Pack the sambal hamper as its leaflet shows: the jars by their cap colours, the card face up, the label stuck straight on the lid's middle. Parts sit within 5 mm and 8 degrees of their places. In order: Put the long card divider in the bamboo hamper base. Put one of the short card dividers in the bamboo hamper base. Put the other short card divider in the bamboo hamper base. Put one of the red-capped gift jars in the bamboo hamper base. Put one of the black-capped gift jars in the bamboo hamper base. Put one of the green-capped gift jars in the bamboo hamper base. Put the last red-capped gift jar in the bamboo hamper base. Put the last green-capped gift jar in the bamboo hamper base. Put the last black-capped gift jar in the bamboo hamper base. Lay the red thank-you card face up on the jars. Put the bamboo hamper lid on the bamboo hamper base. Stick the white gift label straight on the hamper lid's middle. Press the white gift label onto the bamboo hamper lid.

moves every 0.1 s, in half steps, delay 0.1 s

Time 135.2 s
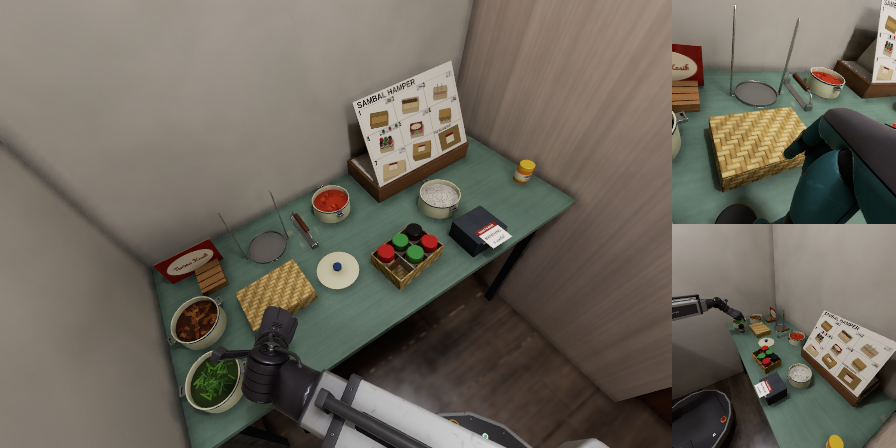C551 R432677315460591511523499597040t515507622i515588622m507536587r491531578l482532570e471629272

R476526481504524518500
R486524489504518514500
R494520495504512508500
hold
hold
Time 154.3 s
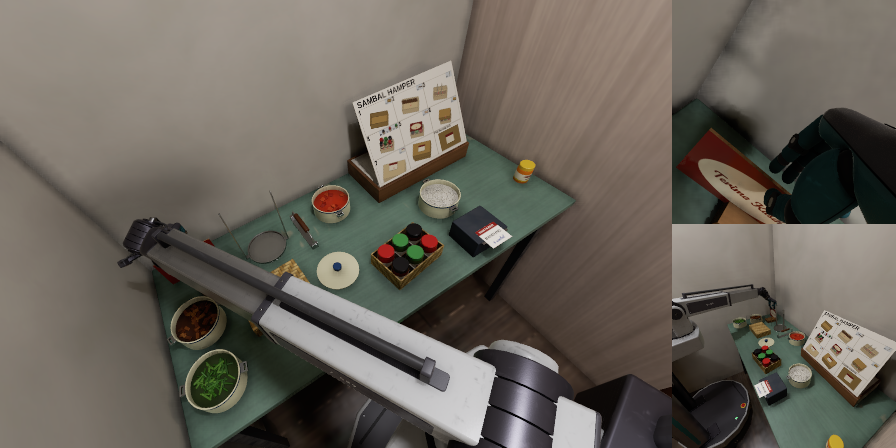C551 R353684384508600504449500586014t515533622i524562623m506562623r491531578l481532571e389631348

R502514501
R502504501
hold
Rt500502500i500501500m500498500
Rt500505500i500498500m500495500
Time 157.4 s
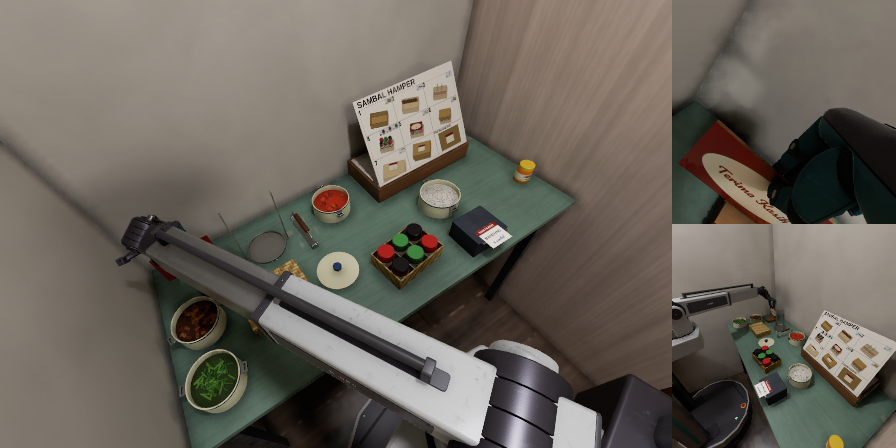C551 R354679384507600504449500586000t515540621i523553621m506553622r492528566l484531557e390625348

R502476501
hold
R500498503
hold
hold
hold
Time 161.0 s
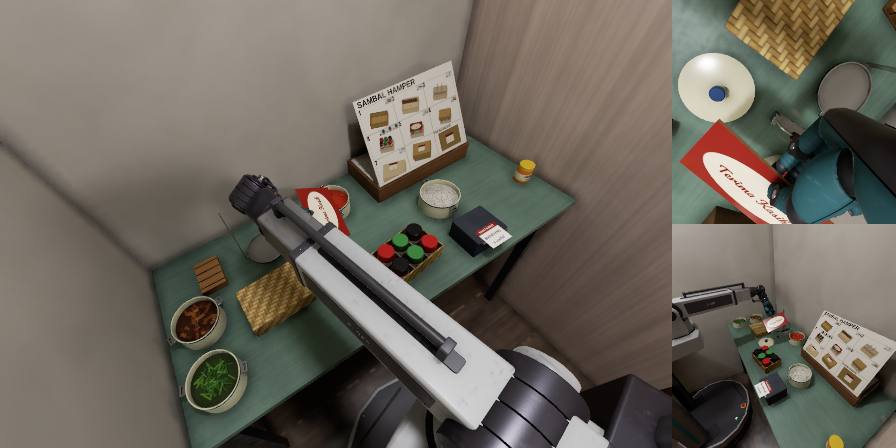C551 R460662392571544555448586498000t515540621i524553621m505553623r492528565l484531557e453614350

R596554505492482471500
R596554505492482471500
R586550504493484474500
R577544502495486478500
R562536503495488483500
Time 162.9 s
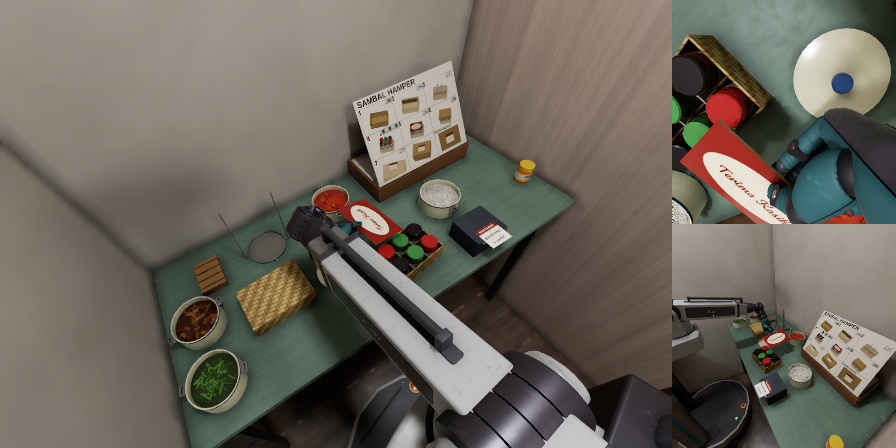C551 R492680393569526567480596483000t515540621i524553621m505553623r492528565l484531557e475635346

B468501500
B455501500
B449501500
B450501500
B458501501
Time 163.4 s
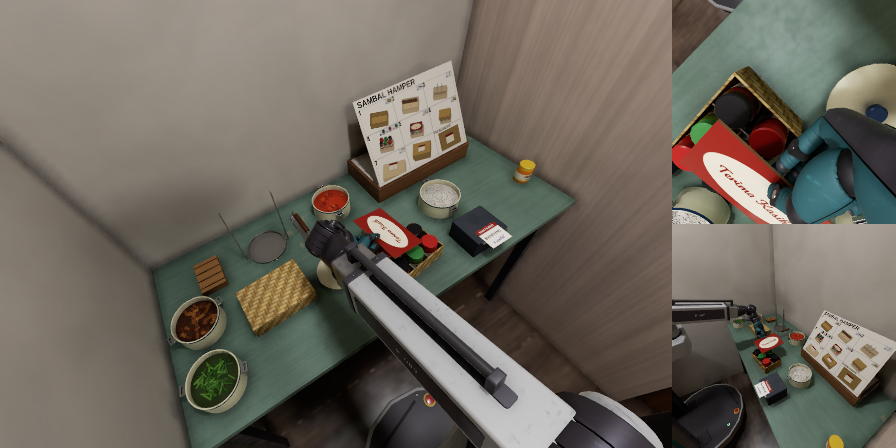C551 R507679377569526567480596483000t515540621i524553621m505553623r492528565l484531557e490635331

B471501501
hold
hold
hold
hold
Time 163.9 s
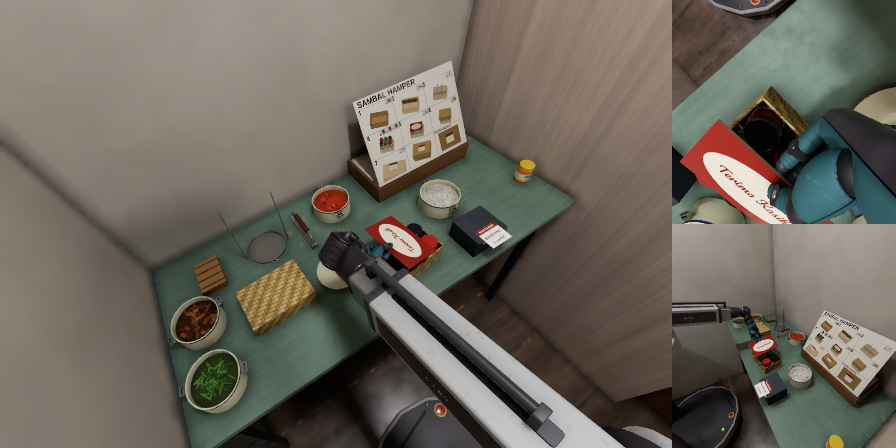C551 R511680372569526567480596483000t515540621i524553621m505553623r492528565l484531557e494635326

hold
hold
hold
R503520500501500496500
R505538497502500494500
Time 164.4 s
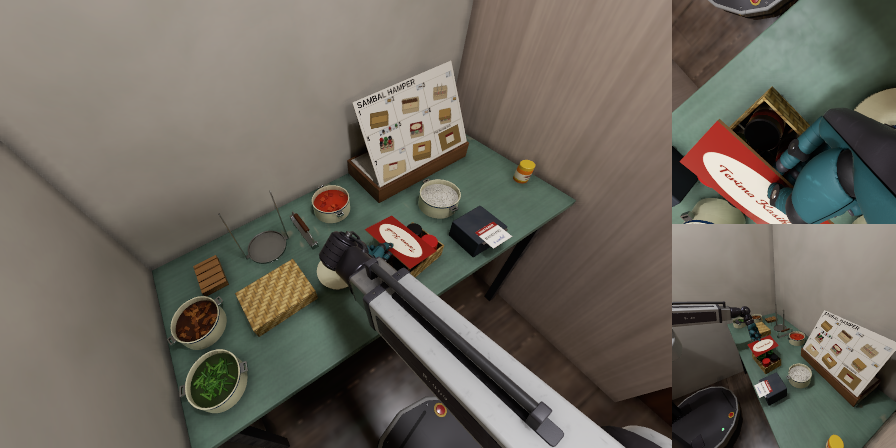C551 R512680372569526567480597483000t515540621i524553621m505553623r492528565l484531557e495635325

R505542497503500492500
R502536497502500494500
R500528500501500496500
R500524500502500494500
R499518502505500494500
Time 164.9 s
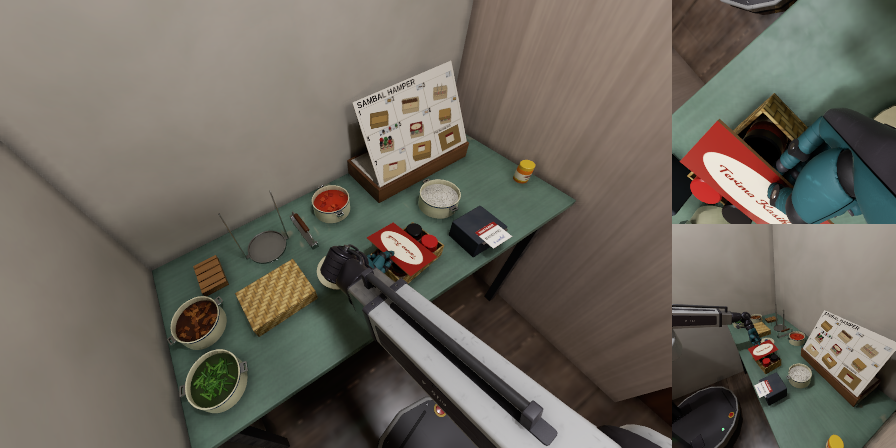C551 R513689371571520568486598485000t515540621i524553621m505553623r492528565l484531557e493644324

R497514500505500494500
R497508500504500495500
hold
hold
Rt499512495i499497499m500492495
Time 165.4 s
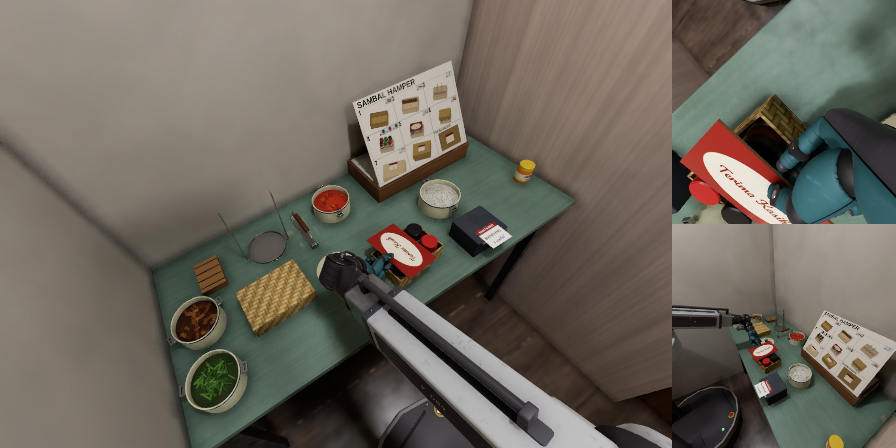C551 R513691370571515568490599488000t515540621i524553621m505553623r492528565l484531557e492648324

hold
hold
R500500500
hold
R502502501
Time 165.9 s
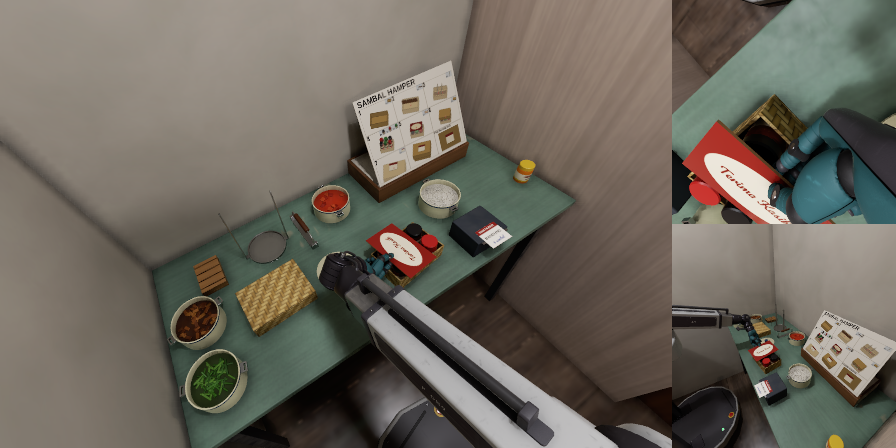C551 R513691370571515568490599488000t514540621i523554621m505553622r492528565l484531557e492648323

hold
hold
hold
R499496502t500506498i500498499m500496498r500500499l500501500
R499494502t500500499i500499500m500499500r500500501l501500500
Rt500499500i500501500m500501500r499500500l500500501
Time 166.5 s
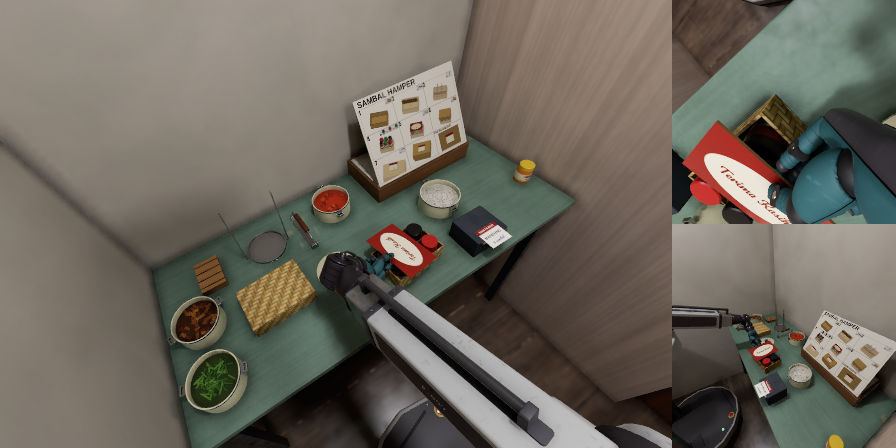C551 R513691370571515568490599488000t514539622i524554621m505553622r492528566l484531556e492648323

Rr500500499l500499500
Rt500500499i500502501m500501500r500500499
R500500500t500499500m500501500
R495500496t500498500i500502501m500502500
R489500494t500499500
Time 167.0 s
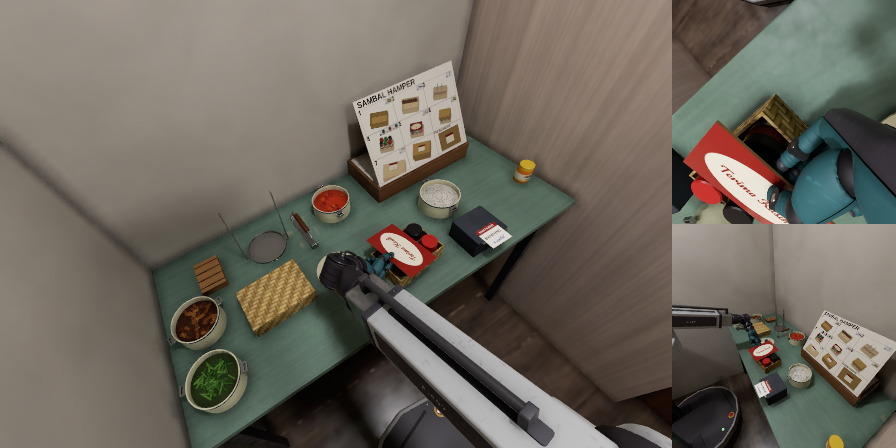C551 R512690370571515568490599488004t514537621i524556621m505555622r492528566l483530556e492647323

R488500493
R488500493t500501500i500501500m500501500r500500502l500500502
R488500493i500502500m500502500r500501505l500501508
R488500493t501500500m501502500r500501505l500501507
R488500493l500500507
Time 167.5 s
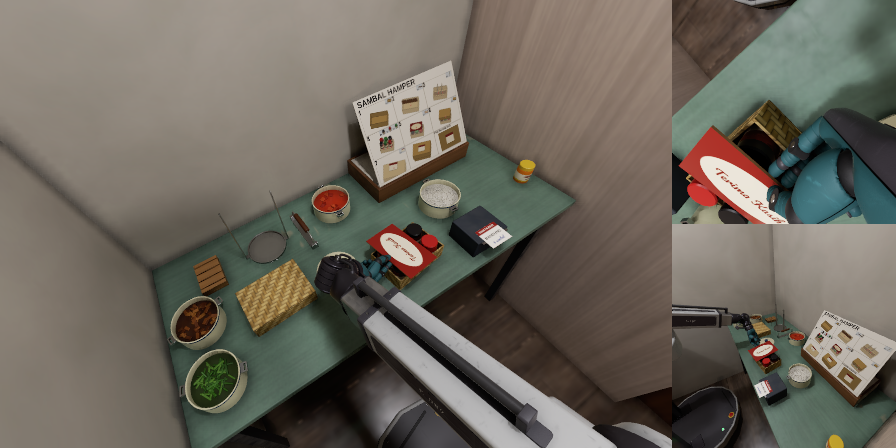C551 R509690368571515568490599488006t514537621i524558622m506558622r492529570l483531562e489647321

R491502493i500501500r499501503l500500505
R494502495r499501503l500500504
Rt500500501r499501503
Rr500501503l500501502
R500500503r500501503l500501502
R499496502l500501502
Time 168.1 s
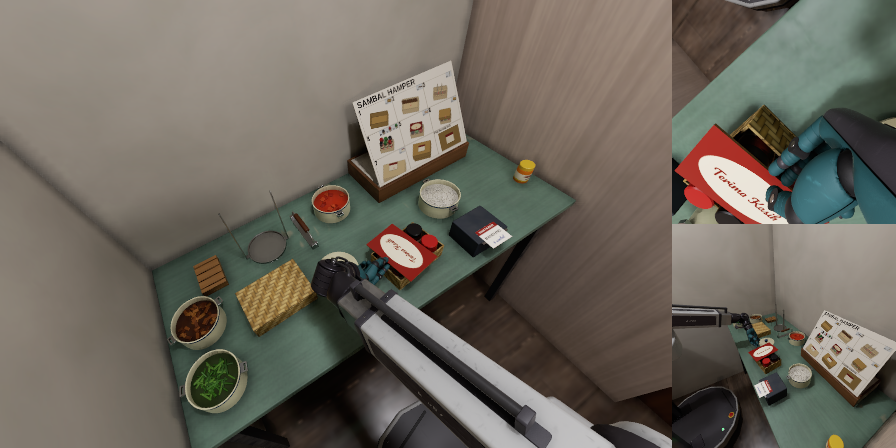C551 R508691366571515568490599488007t515536622i524559622m506558622r491531576l482531567e488648320

R494480498m500501501l500501503
R488466493t500498500i500501501m500502501
R489468494t500496500i500503501m500503501
R494482495t500497500m500503500
R497492500
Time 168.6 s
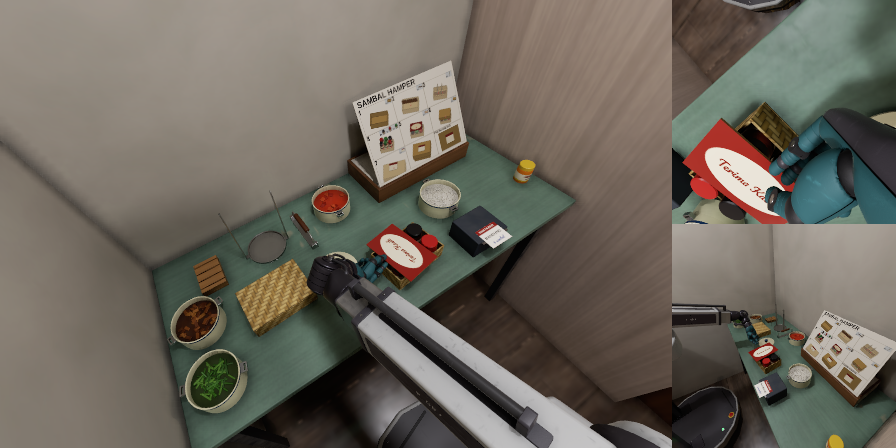C551 R506685365571515568490599488012t515534622i524561623m506561623r491531578l482532570e487643319

hold
hold
hold
B496500500
B484501500
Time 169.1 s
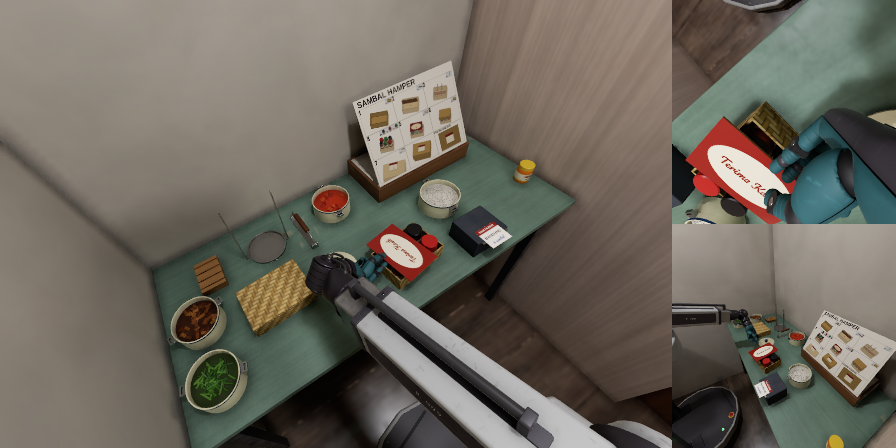C551 R506684365571515568490599488014t515533622i524562623m506562623r491531578l482532570e487642319

B469502500
B456503501
B447503501
B444503500
B445503500
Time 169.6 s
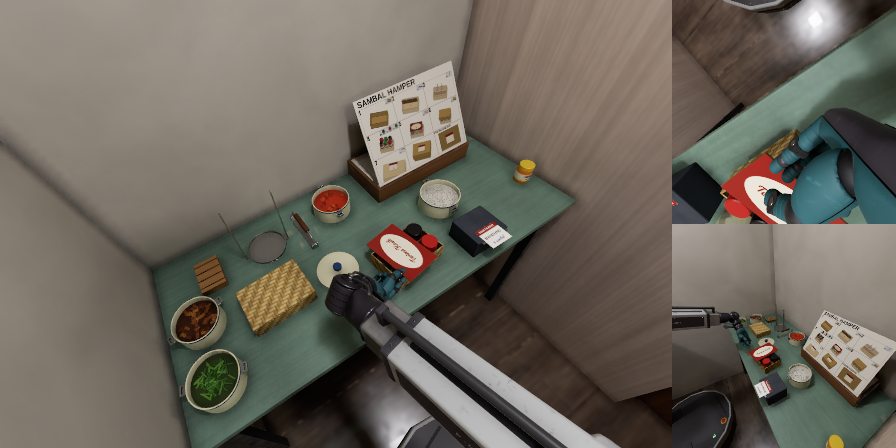C551 R521684348571515568490599488014t515533622i524562623m506562623r491531578l482532570e502642302

B453503501
B467502501
B483501500
hold
hold
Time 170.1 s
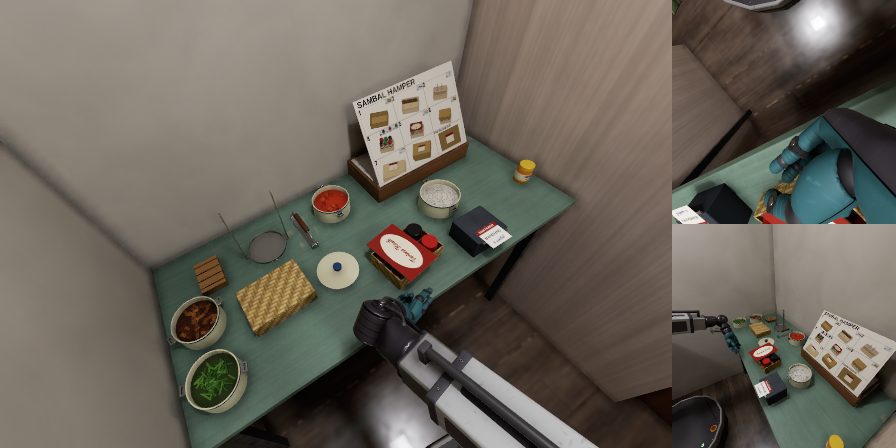C551 R531684337571515569490599488014t515533622i524562623m506562623r491531578l482532570e511643291

hold
hold
R502500501502508504500
R501502506505518507500
R503502510508528509500
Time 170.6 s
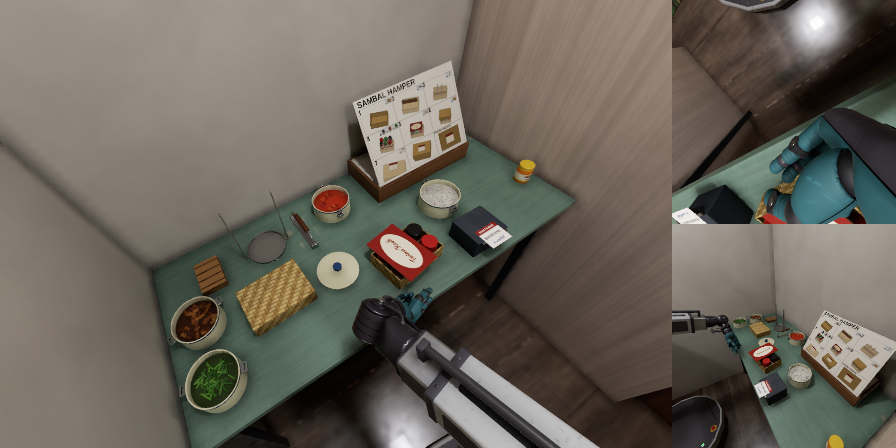C551 R531684337573516566488599490014t515533622i524562623m506562623r491531578l482532570e512642291

R505502509508534512500
R507502508508536512500
R507502508508536512500
R507500508508538512500
R507500511508538512500
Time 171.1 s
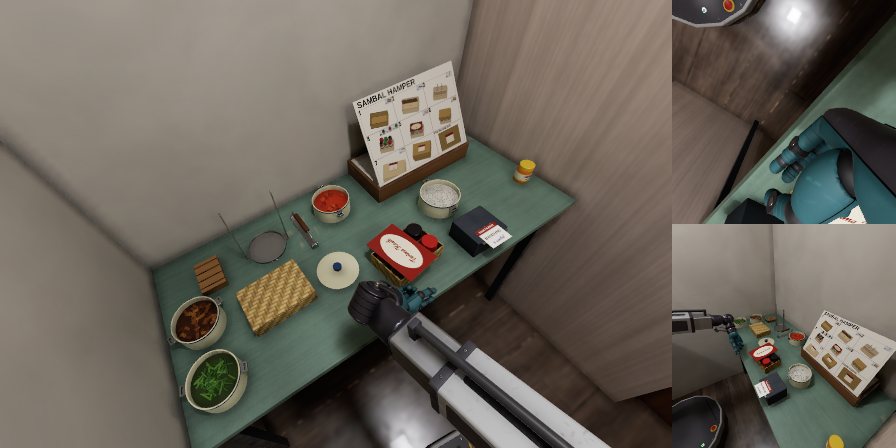C551 R533685338590520539476597505014t515533622i524562623m506562623r491531578l482532570e509641302

R507500511506538512500
R507498511504538511500
R507498511503538510500
R507498511504538508500
R507498511501540508500
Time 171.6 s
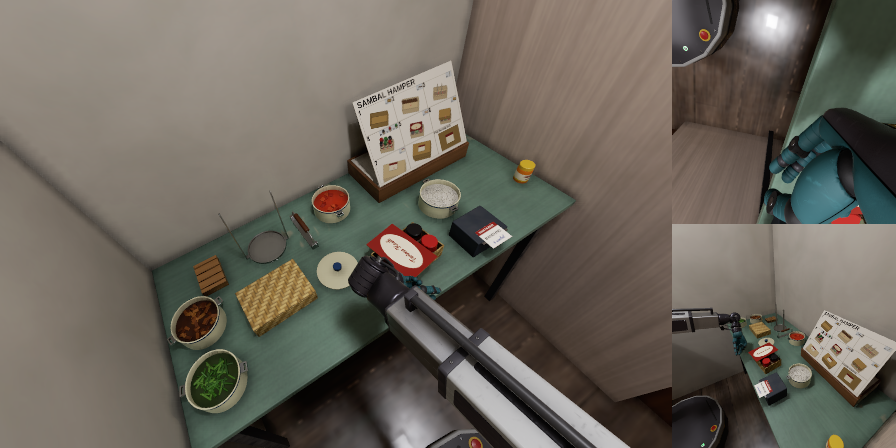C551 R535685339596527511471594517014t515533622i524562623m506562623r491531578l482532570e510639311

R508498509501540508500
R510498510501538508500
R508496512499540507500
R508496512499540507500
R508498512499540507500
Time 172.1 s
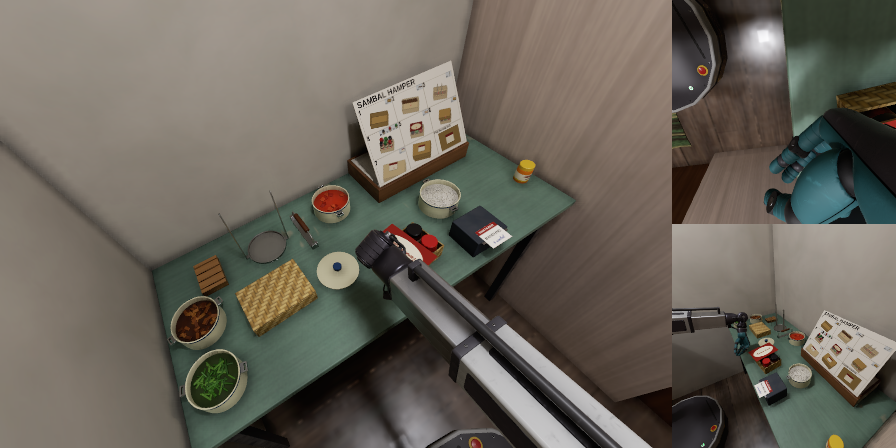C551 R538684340590535474473592529014t515533622i524562623m506562623r491531578l482532570e514636328

R510500510498538509500
R508498512498538509500
R508498512497540508500
R508500512497540508500
R510500510498540506500
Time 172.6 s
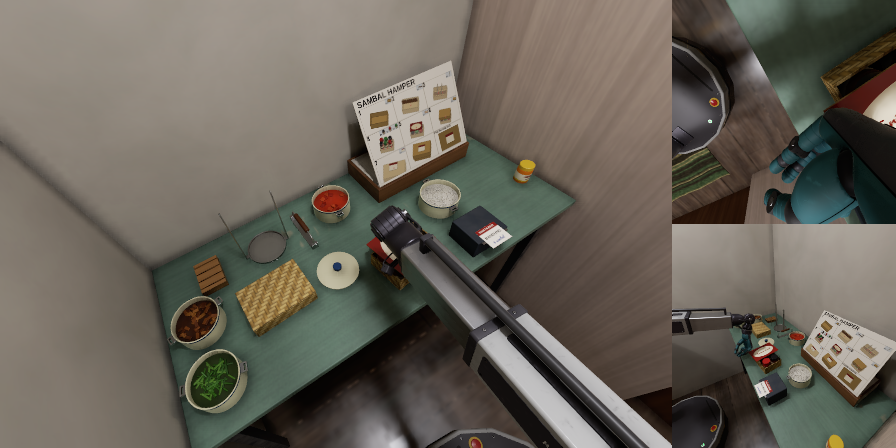C551 R540684342573540444478591536014t515533622i524562623m506562623r491531578l482532570e523635340

R510500510498538506500
R508500512497538508500
R508502512497540508500
R508502512497540508500
R510504510497540508500
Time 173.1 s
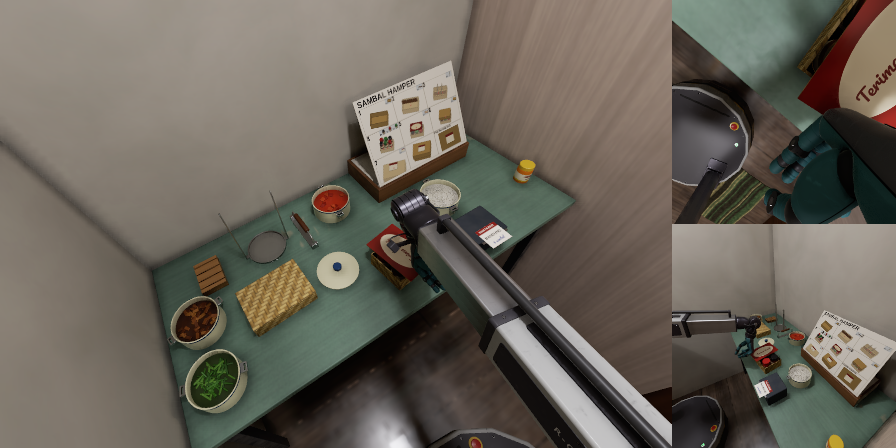C551 R541684344546542422486591540014t515533622i524562623m506562623r491531578l482532570e534634350

R510504510497538508500
R510504510498540506500
R508502512498540506500
R508502509497536508500
R505502507498524506500
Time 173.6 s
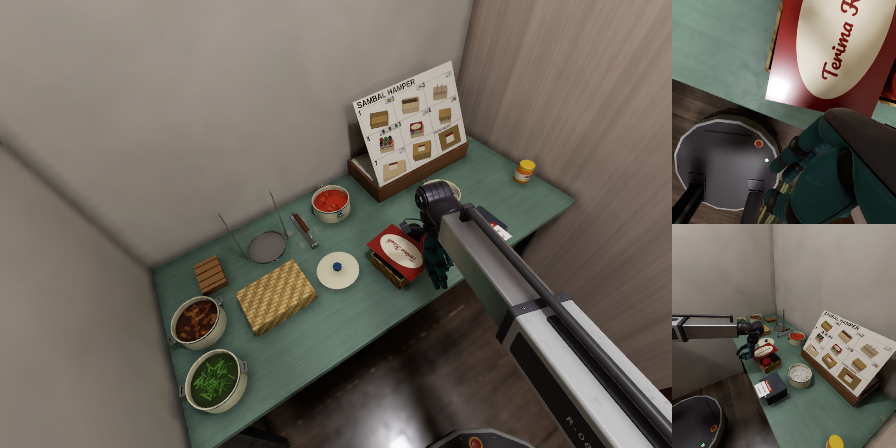C551 R542685346514541410494591541014t515533622i524562623m506562623r491531578l482532570e547635356

R500502503499510502500
R499500502
hold
R500500500
hold
R500502503499508502500
